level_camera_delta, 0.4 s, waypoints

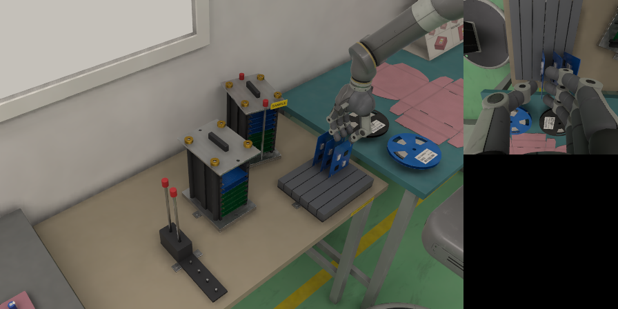R 377 867 1092, 0 100 0, -64 0 77, 11, tips 0 -18 176, 30 16 178, 0 16 178, -30 16 179. Base. Camera 1826, 1 66 75, 100 -1 0

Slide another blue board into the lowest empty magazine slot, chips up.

R496532503500500500499t500499500i500501500m500500501r500500500 B500500500
